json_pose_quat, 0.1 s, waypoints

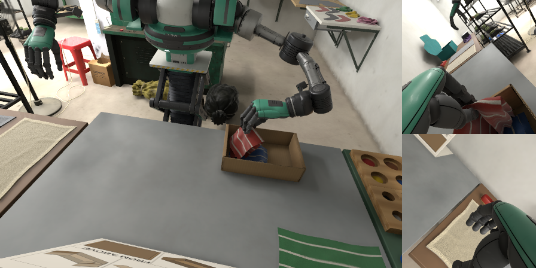R 444 -324 1012, 10 2 -99, 97 24 10, 60, tips 15 9 125, 21 85 125, 4 84 126, -13 85 122, -28 87 109. L 474 337 923, 2 -41 -91, 0 91 -41, 0, tips 14 -38 126, 22 -51 126, 4 -51 125, -12 -47 122, -27 -49 109. Base. Camera 1057 269 1357, -76 -10 -65, -18 98 5
{"right": {"position": [0.444, -0.324, 1.012], "rotation": [0.033, 0.616, 0.786, 0.039], "gripper": 0.060, "thumb": [0.015, 0.009, 0.125], "index": [0.021, 0.085, 0.125], "middle": [0.004, 0.084, 0.126], "ring": [-0.013, 0.085, 0.122], "little": [-0.028, 0.087, 0.109]}, "left": {"position": [0.474, 0.337, 0.923], "rotation": [0.008, -0.004, 0.977, -0.211], "gripper": 0.000, "thumb": [0.014, -0.038, 0.126], "index": [0.022, -0.051, 0.126], "middle": [0.004, -0.051, 0.125], "ring": [-0.012, -0.047, 0.122], "little": [-0.027, -0.049, 0.109]}, "base": [0.000, 0.000, 0.000]}

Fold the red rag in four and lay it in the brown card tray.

{"right": {"position": [0.444, -0.323, 1.012], "rotation": [0.033, 0.613, 0.789, 0.039], "little": [-0.028, 0.088, 0.109]}, "left": {"position": [0.474, 0.350, 0.917], "rotation": [0.007, -0.004, 0.978, -0.210], "thumb": [0.016, -0.057, 0.119], "index": [0.020, -0.041, 0.122], "middle": [0.004, -0.047, 0.123], "little": [-0.028, -0.050, 0.109]}, "base": [0.000, -0.001, 0.000]}
